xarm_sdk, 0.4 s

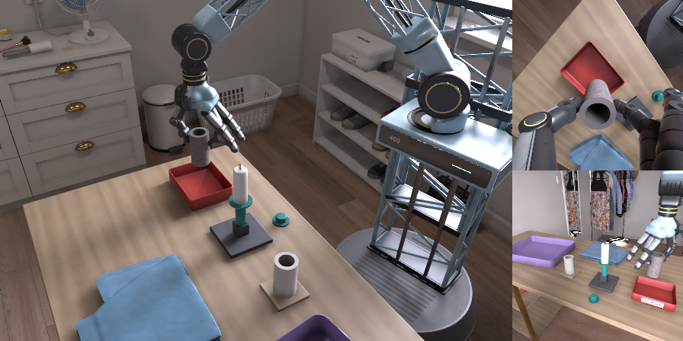R 597 -434 200, -1 1 -100, -50 86 1, 49, tips 0 -38 176, 30 114 166, 0 35 178, -30 114 166. Camera 1285 475 907, -58 -57 -59, -71 70 1
arm.set_servo_cartesian([596.9, -433.5, 200.0, 179.3, -0.4, -149.8])
arm.set_gripper_position(275)
arm.move_thumb(0.0, -37.5, 175.8)
arm.move_index(30.3, 113.8, 165.9)
arm.move_middle(0.0, 35.0, 178.1)
arm.move_ring(-30.3, 113.7, 165.5)

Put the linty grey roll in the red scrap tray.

arm.set_servo_cartesian([593.0, -451.1, 146.6, 179.7, -0.4, -149.8])
arm.set_gripper_position(192)
arm.move_thumb(0.0, -35.1, 175.3)
arm.move_index(30.3, 113.7, 166.0)
arm.move_middle(0.0, 31.5, 177.5)
arm.move_ring(-30.3, 113.4, 165.7)
